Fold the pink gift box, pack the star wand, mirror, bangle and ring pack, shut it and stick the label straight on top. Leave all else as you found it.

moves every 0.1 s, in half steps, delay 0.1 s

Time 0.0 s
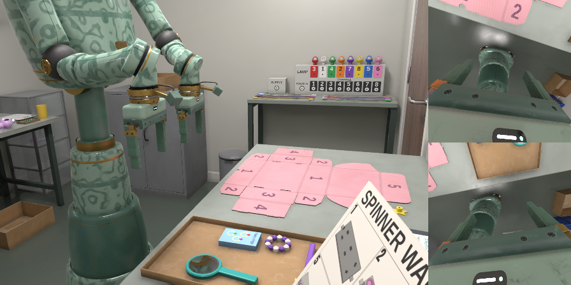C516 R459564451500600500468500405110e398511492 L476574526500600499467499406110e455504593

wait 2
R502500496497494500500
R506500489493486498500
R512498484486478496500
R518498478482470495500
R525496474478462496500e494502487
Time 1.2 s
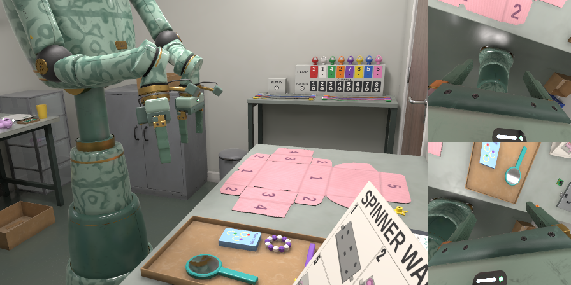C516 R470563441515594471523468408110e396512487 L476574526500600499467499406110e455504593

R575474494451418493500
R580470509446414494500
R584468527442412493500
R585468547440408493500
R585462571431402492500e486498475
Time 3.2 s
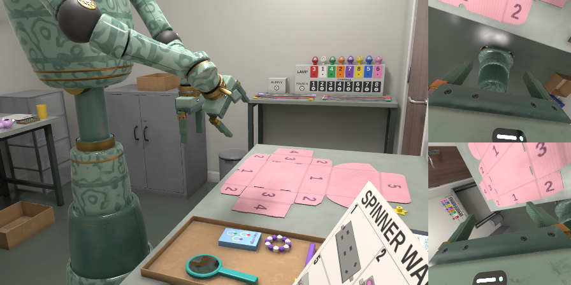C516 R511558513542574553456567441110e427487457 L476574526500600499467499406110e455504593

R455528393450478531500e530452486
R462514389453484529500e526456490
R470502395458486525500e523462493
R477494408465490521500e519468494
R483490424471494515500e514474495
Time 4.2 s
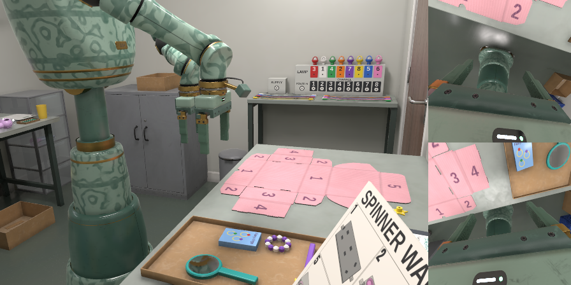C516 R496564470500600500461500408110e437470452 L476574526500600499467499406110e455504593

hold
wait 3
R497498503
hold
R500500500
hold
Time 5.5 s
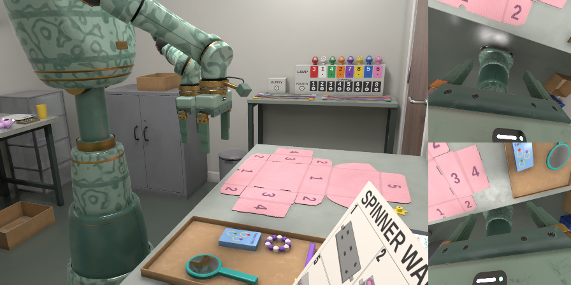C516 R497564471500600501460501408110e438470452 L477574526500600499467499406110e457504594

B518510502
B522512502
B524513502
B525514502
B526514502
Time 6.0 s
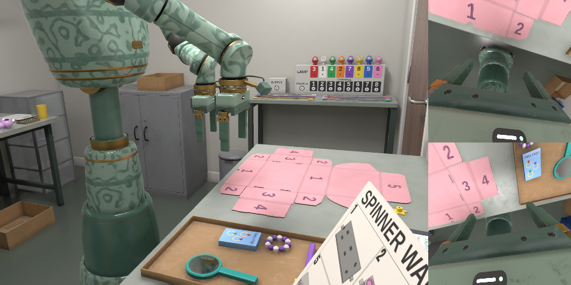C516 R509564473500600500461500408110e451470455 L490574528500600499468499405110e468504596

B526514502
B524514502
B523513501
B521511501
L497498500 B518510502
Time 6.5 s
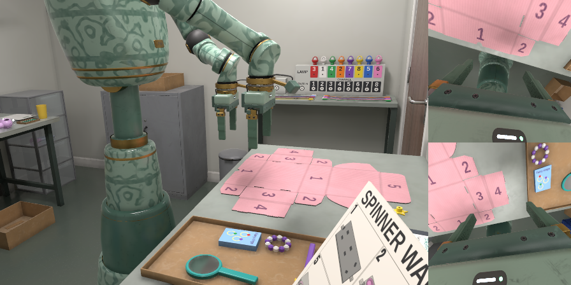C516 R526564477500600500462500408110e467470458 L506574532500600499468499405110e483504599

B514508501
B510505501
B505503500
hold
hold
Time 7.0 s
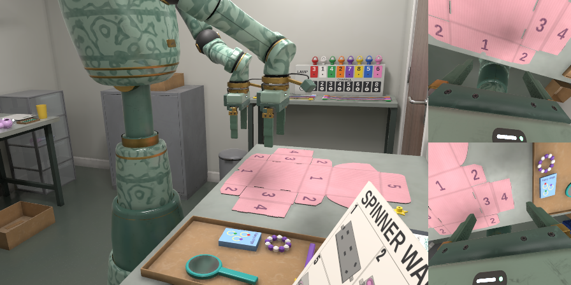C516 R534564479500600500462500407110e475470459 L514574534500600499469499405110e491504601

hold
hold
hold
L538492533500502500460
L576486566500502500460
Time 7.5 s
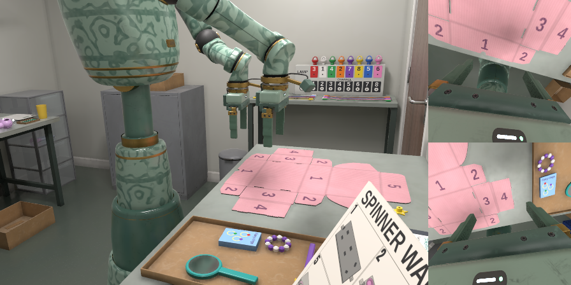C516 R533564479500600500462500408110e475470459 L513574534500600499469499405110e491504601

L589484578500502500460
L589484578500502500460
L588484577500502500460
L588482574500502500470
L588484577500504500500
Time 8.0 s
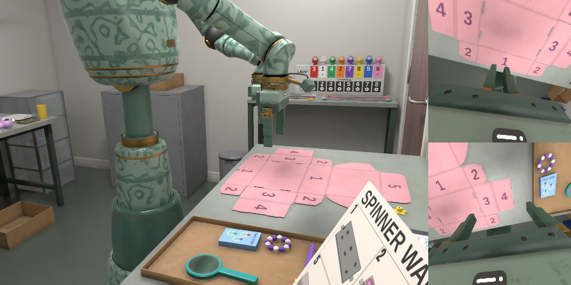C516 R533564479500600500462500408110e475470459 L536570553500600499467499406013e500499614

L588484577
L588484577500502500500
L587484575
L585484574501502499500
L578484569501504499500
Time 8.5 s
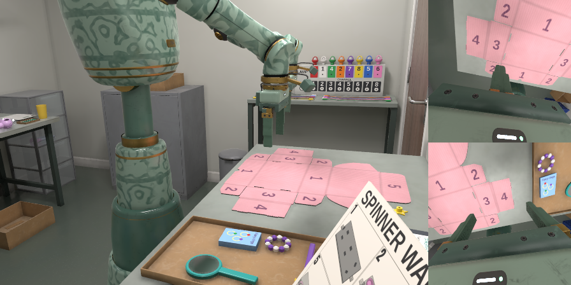C516 R533564479500600500462500408110e475470459 L562566574500600499464499407000e509491619

L546490542
L515496514500500500500
hold
hold
hold
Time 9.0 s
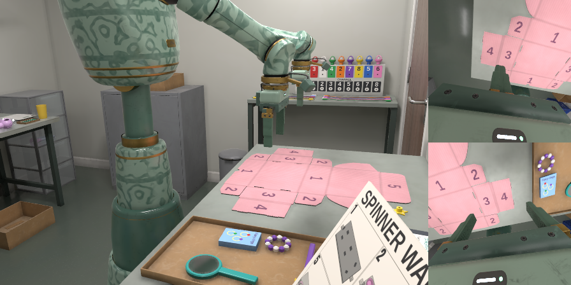C516 R533564479500600500462500408110e475470459 L573564584500600500463499407000e513486618

hold
hold
hold
hold
Re499502493 L500498500e502506509
R500498500 Le504510513
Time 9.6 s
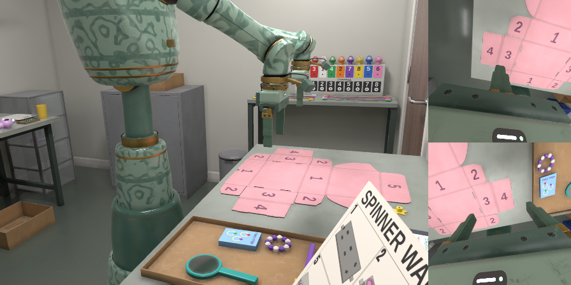C516 R533564479500600501462500408110e475470459 L573564584500600500463500407000e513486618

hold
Re499504490 L500496500e501512510
Re499508487 Le499518511
Re499508487 Le501520513
Re499508487 Le502518511
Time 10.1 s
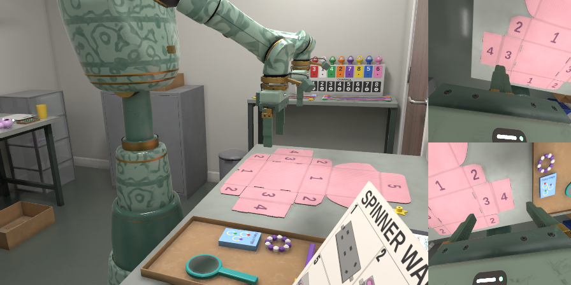C516 R533564479500600500462500408110e475472457 L573564584500600500463500407000e514490621

R500498500e498510486 L501498501e502522511
Re499510484 Le502522511
R499498501e501510486 Le504524513
Re499510484 Le504524513
Re498514486 Le504526513
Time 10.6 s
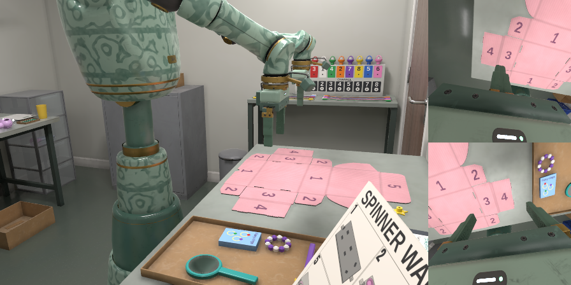C516 R533564479500600500462500408110e475474453 L573564584500600500463500407000e515496624

Re499514487 Le504526513
Re499514484 L499498501e505528514
R500498500e499514484 Le506528513
Re499516487 L500498500501500499500e507530510
Re499516487 Le507528510
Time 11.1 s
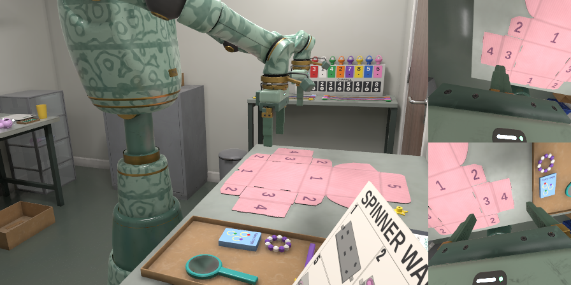C516 R533564479500600500462500408110e474478449 L573564584500600500463500407000e516503628

R500498500e499516487 Le509528510
Re499518487 Le509528510
Re499518487 Le509528510
Re499516487 L500498500e511526509
Re501516489 Le511526509
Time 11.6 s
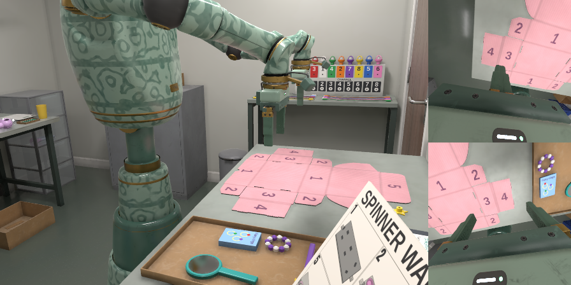C516 R533564479500600500462500408110e474483445 L573563584500600500463500407000e518511631

R499498501e501518489 Le511526509
Re499518490 Le511526509
Re499518490 L500498500e512522508
Re500518492 Le512522508
Re500518492 Le512522508
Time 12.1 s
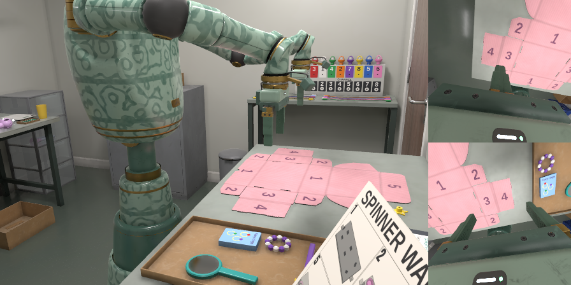C516 R533564479500600500462500408110e474488442 L573563584500600500463500407000e521518634

Re500518492 L500500500500500500500e512520508
Re500516492 Le512518508
Re502516493 Le512518508
Re502518493 Le512518508
Re502518493 Le514516509
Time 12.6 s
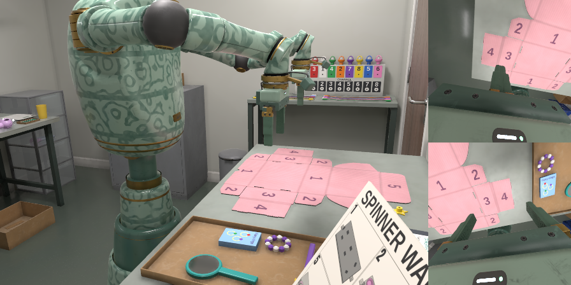C516 R533564479500600500462500408110e474493439 L573563584500600500463500407000e525524636

Re502518493 Le515516508
Re502520493 Le515516508
Re502520493 Le515514508
Re502518493 Le514514506
Re502518493 L500498500500502500500e514514506
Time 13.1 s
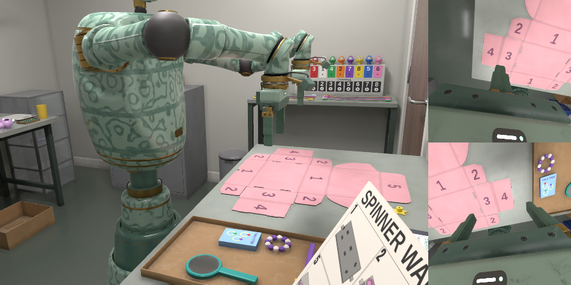C516 R533564479500600500462500408110e474498437 L573564584500600500463500407000e529528638

Re503518495 Le514512506
R500500503e502516496 L500500500500500500500e511510506
Re502512496 Le510508505
Re502512496 L497500500e508508503
R500500500500498500500e502512496 Le508508503
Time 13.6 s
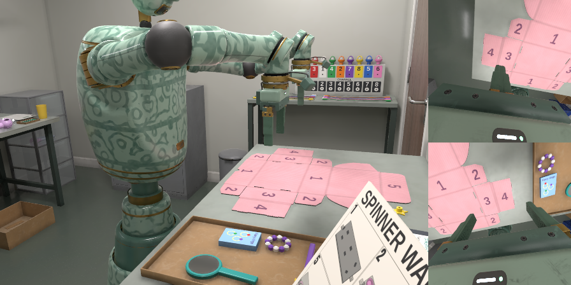C516 R533564479500600500462500408110e475502436 L573564584500600500463500407000e533531639

R500500500e500510497 Le508508503
Re500510497 L500500500e507506502
Re500510497 Le505504503
hold
Re500508497 Le504506502
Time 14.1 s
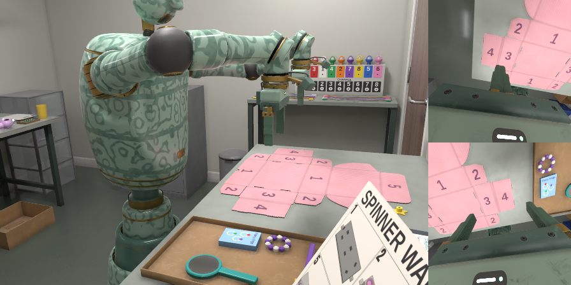C516 R533564479500600500462500407110e475505435 L573564584500600500463500407000e535533640

R500502500
hold
Re499502499 L500500500e501502501
hold
hold
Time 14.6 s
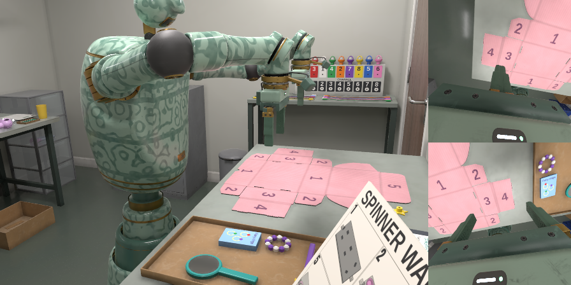C516 R533564479500600500462500407110e475506435 L573564584500600500463500407000e536534640

hold
hold
R526542496500500500460 L526546490e504524483
R556586490500500500460 L558590480
R570606488500500500460 L571610477
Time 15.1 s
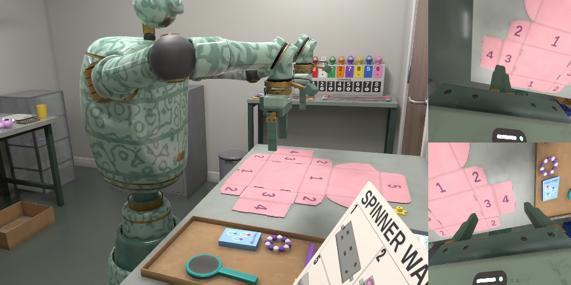C516 R537570478500600500462500407086e477509436 L577570583500600500463500407000e536536639

R567604488500500500460 L566610478499500499500
R553606490499498499460 L552610483499500499500
R541608492500498497468 L540612488
R527602494500500497500 L526606490e487556455
R516590497 L515592492e486548467
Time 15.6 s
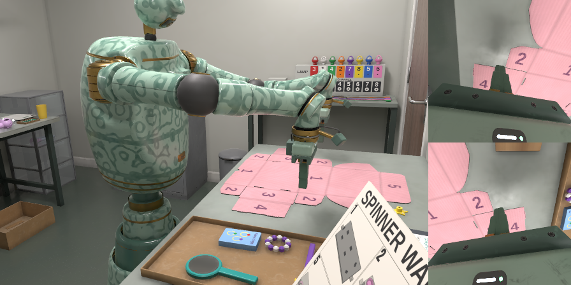C516 R553599475499600501463500407000e488528444 L592601577499600500463499407000e536553622

R506564500 L504564496e488530481
R501540501 L500538500e493516493
R499518501 L499518501
L499506501500498500500
hold
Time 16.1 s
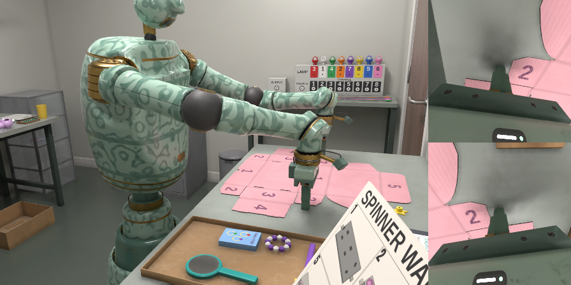C516 R554612475500600500463500407000e489537448 L594613577501600500463500407000e534560617

hold
R501504501
R501508501
hold
hold
R504506510 L498504491
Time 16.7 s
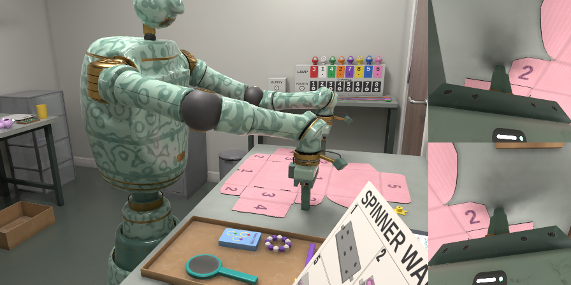C516 R554612475500600500463500407000e489537448 L594613577501600500463500407000e534560617

R507504520 L497502481
R511504528 L496502471
R511500525 L497500473
R506494519 L499494484
R505486514 L498486489
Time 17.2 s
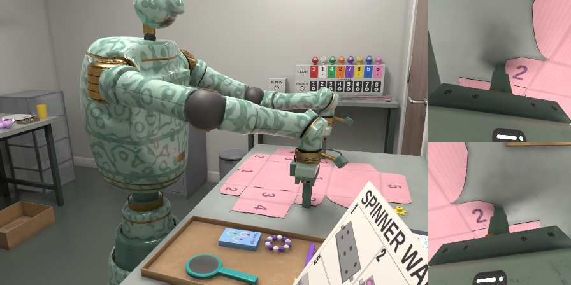C516 R555612478500600499463499407000e491538451 L593612573500600501464501407000e534560615

R503476516 L495476486
R503470519 L492470483
R504468523 L491468478
R507470526 L490470477496502501500
R510472529 L489474472
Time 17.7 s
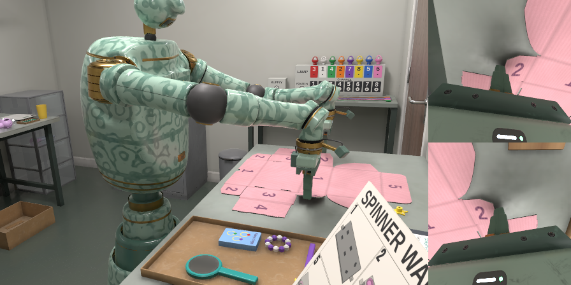C516 R556605480500600498463498407000e492534451 L593605572501600502464502407000e535558614

R508478527 L491480475
R500490506 L499492496
R490506482 L507508520494500503500
R486532470513500496500 L511532530486500505500
R489548472522500491500 L509548525478500506500
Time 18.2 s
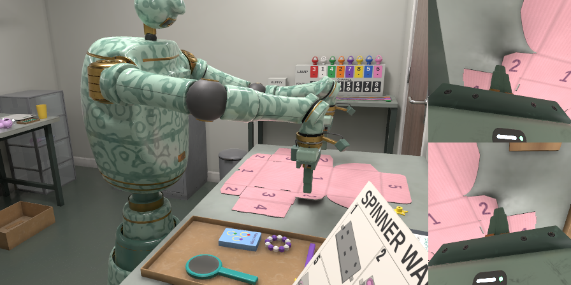C516 R556603480500600501463501407000e492532450 L593603572499600498463498407000e536556615

R495546491519500491500 L501544507481500506500
R502530509513500494500 L496528493486500505500
R505510514520500493500 L495508488480500507500
R502494511529500487500 L495492488471500510500
R504484510533500486500 L492484488467500511500
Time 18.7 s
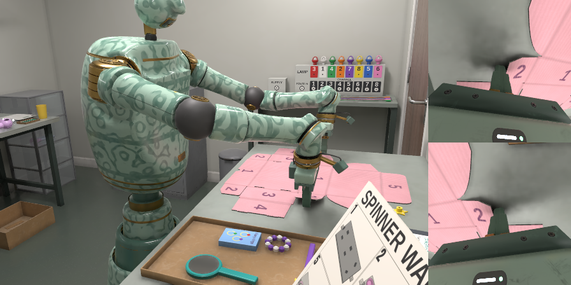C516 R556611479508598521464522409000e485541444 L594611572492597479464477409000e534560617

R505480514532500488500 L492480485468500512500
R509476522522500491500 L491478478478500509500
R510472529510500496500 L489474472490500504500
R511474536 L486474467
R512474535 L486474467
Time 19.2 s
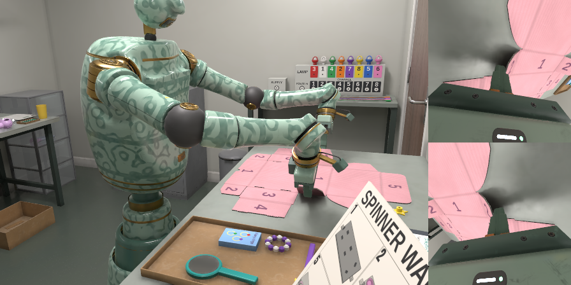C516 R558605484515591539466542416000e481543440 L591605567485590460467457416000e534560619

R515476540e522482518 L484476461
R516482545 L481480455
R519490548 L481490452
R519500551 L481502449
R517512546 L481512452501500499500
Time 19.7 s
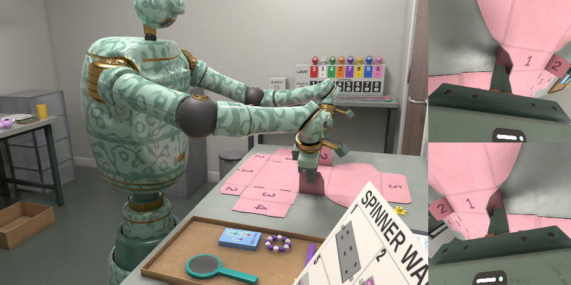C516 R562600496515591539466542416000e487540446 L587601555485591460467457416000e534560616

R516520542497500500500 L482520457504500499500
R514526536493500501500 L485524465506500497500
R511528533491500502500 L486528470507500496500
R508530527491500502500 L490530474509500498500
R506530522493500504500 L491530478507500499500
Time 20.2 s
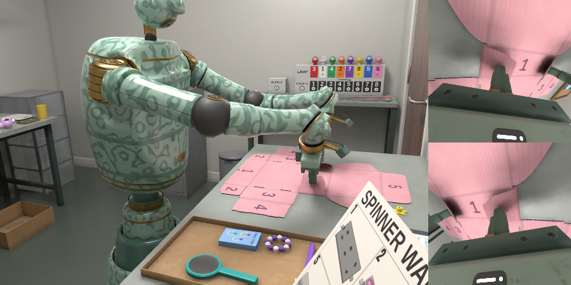C516 R567607507514593535466537414000e494542456 L582607545487593465466463414000e533563609

R505518512 L494518487
R500500503497500500500 L499500499501500499500
R495474488496500501500 L502474511506500497500
R487444471490500504500 L510444532512500495500
R473422452480500507500 L514422555519500491500
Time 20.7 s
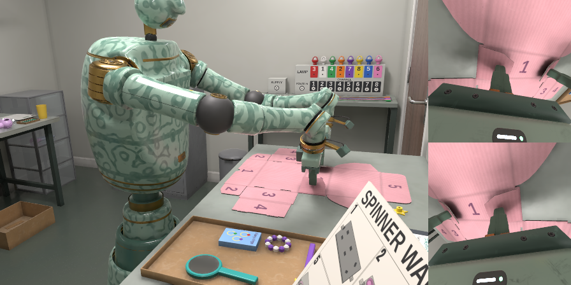C516 R566604505511595528465530411000e495539458 L583604546489596472465471411000e534561608

R458418441474500510500e489424461 L510418571523500490500
R435432440477500510500 L492432587522500491500
R414454446483500508500 L473454599519500494500
R407482441487500506500 L472484606514500495500e481494590
R407506430490500507500 L478506611511500498500e471506585
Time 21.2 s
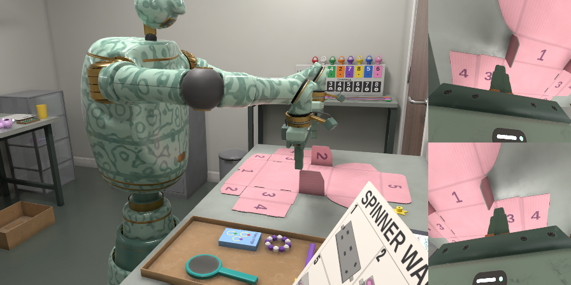C516 R550589492505599510463512408000e490525447 L581590567497599489464489408000e536553623

R412522423491500505500 L485522615510500499500
R414528419491500505500 L489530617510500499500
R414530419491500505500 L492532617509500498500
R416536425493500504500 L491536610507500499500
R435558446496500504500 L491558580506500500500e458526540
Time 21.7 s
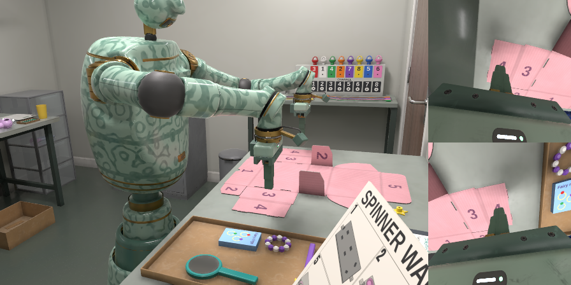C516 R527596471502600502463503407000e471525429 L578597599500600497463497407000e527555646

R459578467496500504500 L492578548504500499500
R482572486 L493572519
R497548503 L496548501
R503522519 L492524483
R508506527 L487506471
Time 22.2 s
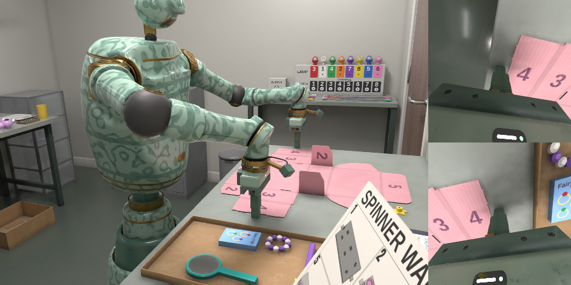C516 R520612466500600500463500407000e464533425 L576613607500600500463500407000e519562651

R509496522 L491496475
R505486512 L498486489
R506474513 L496474487
R503462516 L491464484
R506458522 L490460477
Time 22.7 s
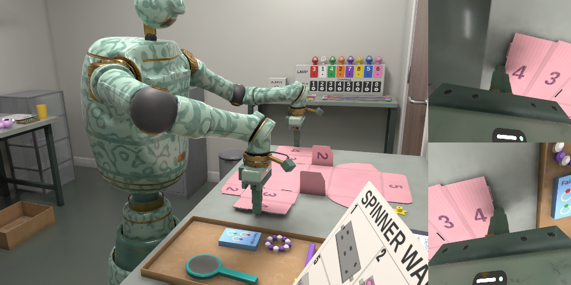C516 R521609468499600498463498407000e467532426 L575609604501600501463502407000e520562650

R509458525 L490460474
R511460533504500499500 L488462465
R515464540 L484466458
R519476551 L481478449
R520492552 L481494449e511508479
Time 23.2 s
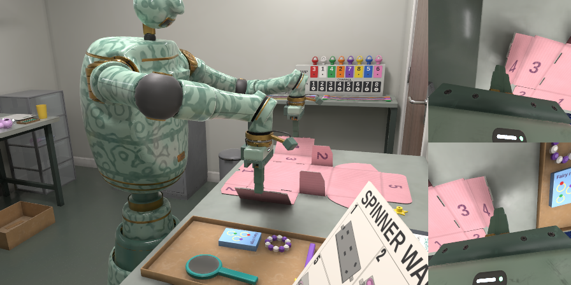C516 R523597475499600499463498407000e470526428 L573598598501600501464502407000e523556650

R513502529 L492502470
R496500496 L503498506
R473498455 L512496549
R453498429 L511498581
R436500458 L479500573
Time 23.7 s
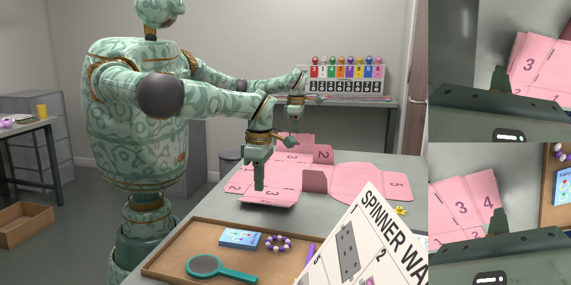C516 R521597473500600500463500407000e470525428 L573598600500600500463500407000e524556650

R423500507 L438500548
R417502545 L411502526e444482564
R420508564 L400508509
R445524574 L410524484
R475538579 L427540458
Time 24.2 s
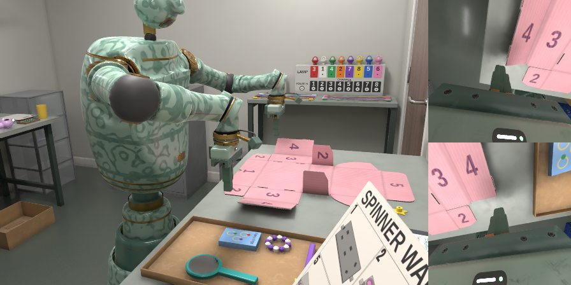C516 R501599480500600500463500407000e459525422 L553599609501600499463500407000e511551666

R497548575 L448550445500500500500
R509552564500500500500 L463552447
R508544539 L479546465
R502534514 L491536487
R499520501 L497518497
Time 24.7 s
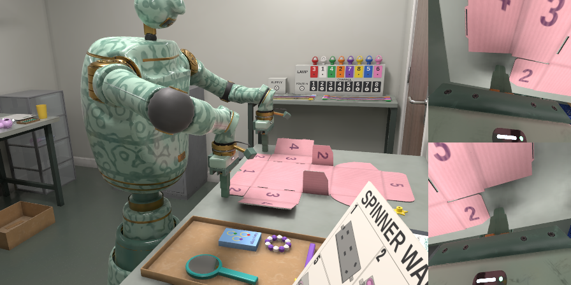C516 R501611496500600500463500407000e474534432 L542612598501600500463500407000e509559663

hold
hold
R507506507 L493506490501498501500
R516504518500496500500 L487504479
R524502524 L482504471499496501500e505518485
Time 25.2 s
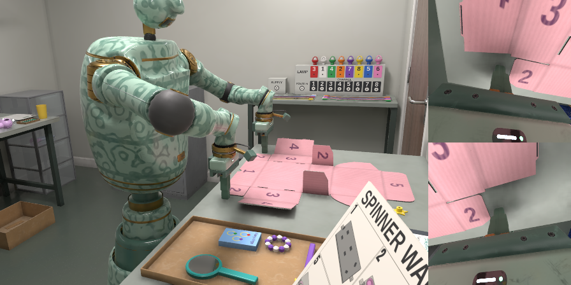C516 R501612497500600500463500407000e475535432 L541613597501600501464501407000e510560662

R523500522500496500500 L484502474e504516486
R515494514 L490496482e503506492
R509486510 L492488485e504500496
R505476514504500499500 L491478484
R505470517 L491470481
